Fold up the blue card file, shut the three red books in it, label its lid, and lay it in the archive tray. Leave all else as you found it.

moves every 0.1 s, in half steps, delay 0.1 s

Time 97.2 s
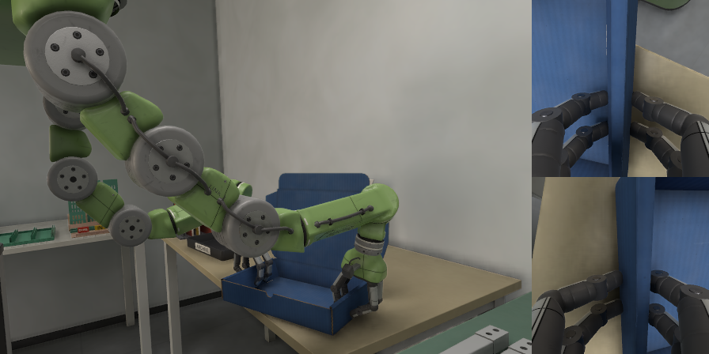C504 R547591444483598513425478562004t518496638i518516642m482517642r482497643e490530399 L490592499517597486424523561018t518516644i518482645m482482644r482516645e412542470

Lt500482492i500527487m500526488r500471485
Ri500480491 Lt500481491i500528486m500527487r500470484
L499498499501502501500
Rr500534473 L500500497509502511500t500480490i500530485m500529486r500468483
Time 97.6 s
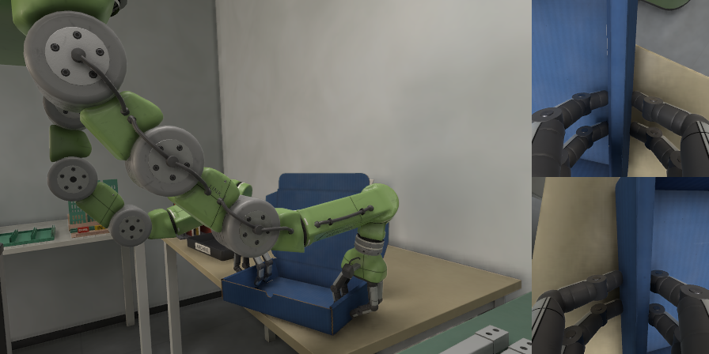C504 R547591444483598513425478562004t518496638i518516642m482517642r482497643e490530399 L490592499517598486424522562018t518516644i518482645m482483644r482516645e412542470

L503502497514500517500t500479490i500531484m500530485r500467482
L501500499506500506500t500478488i500532483m500530484r500466480
L497498500493500490500t500477488m500530485r500465479
L494498503483500480500t500476487m500529485r500464477
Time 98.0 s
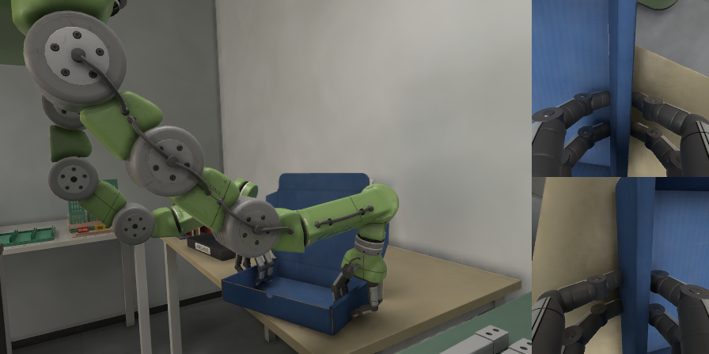C504 R548591444483598513425478562004t518496638i518516642m482517642r482497643e490530399 L490592499514598489424518562012t518515644i518487643m482487643r482515644e414542470

Rr500535473 L494496503481500476500
L499496499486500483500i500523488m500522488
hold
L504498496506502506500
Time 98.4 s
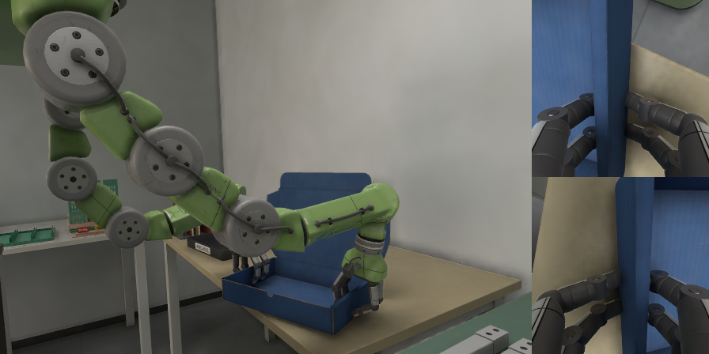C504 R548591444483598513425478562004t518496638i518516642m482517642r482497643e490530399 L489592499523595480426530560004t518510642i518490642m482490642r482511642e410543470

L506498494514502517500
L506496494511500514500
L503496494504500504500
Rm500480491
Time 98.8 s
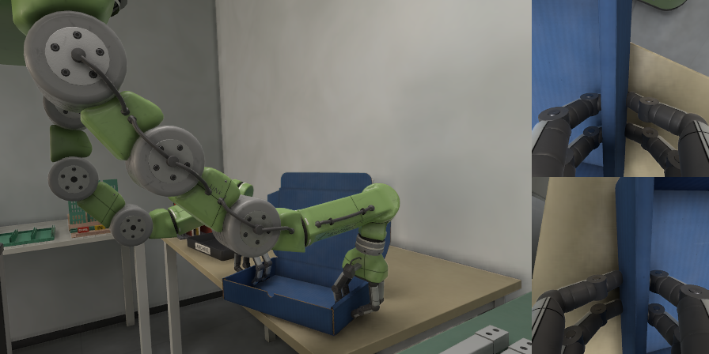C504 R548591444483598513425478562004t518496638i518516642m482517642r482497643e490530399 L490592499515598487424520562004t518511642i518491642m482491642r482511642e413542470

Rr500535472
R490500502500498500500 L500498497500502500500
R480502495496504493500 L500498500504506504500
R464502488490510487500 L500498503510512510500
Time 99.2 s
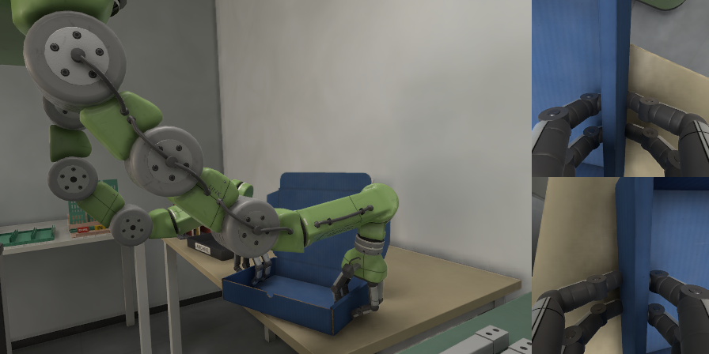C504 R547592443486598512425481564004t518496638i518516642m482517642r482497643e488532398 L489592499514598488425518563004t518511642i518491642m482491642r482511642e413542470

R445500477487516487500t500506497i500481492 L499498504513520513500
R427500468487524487500 L496498507513528513500
R416502466487528487500m500481492 L496498507513532513500i500522488m500521489r500469480
R415502467486528489500t500507496 L496498504513532513500
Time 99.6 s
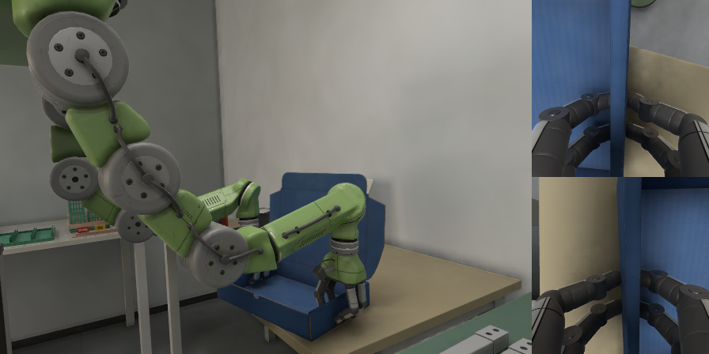C504 R534592436498600504437496577004t518495639i518515642m482516642r482497643e472543393 L488593502503600496436505577004t518511642i518492642m482492641r482511642e417539470

R422500471491526494500 L499498501510530507500
R436500477497522500500r500536471 L500498500504524501500i500521489m500520491r500468479
R460500489499512501500m500482493 L501498499500514500500
Rt500508495i500483493
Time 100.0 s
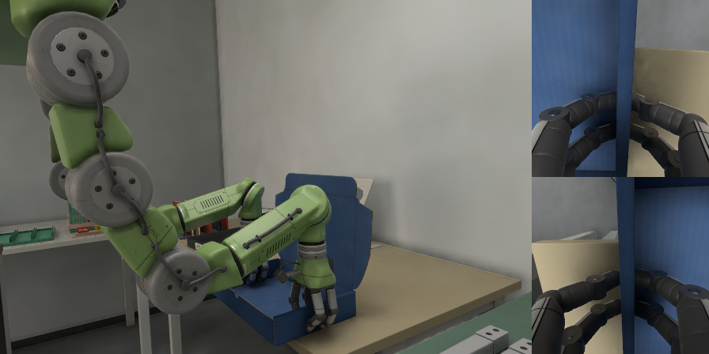C504 R522592431500600500451501587004t518495639i518515642m482515642r482496644e461548387 L487592503500600500450500586003t518511643i518492641m482492641r482511643e418539470

L501498496500502500500t500480488
hold
hold
Rr500536470 B503506500
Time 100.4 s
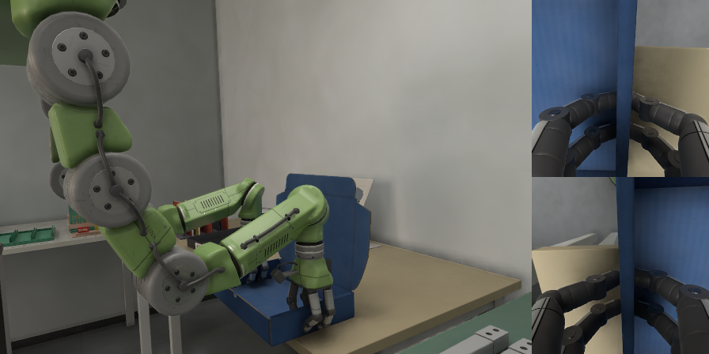C504 R522592431500600499451501587004t518495639i518515642m482515642r482496644e461548387 L487593503500600500450500587003t518511643i518492641m482492641r482511643e418539470

B510517500
R494498506 Li500520490m500519491r500467478 B518529500
Rm500483493 B524539500
B528546500
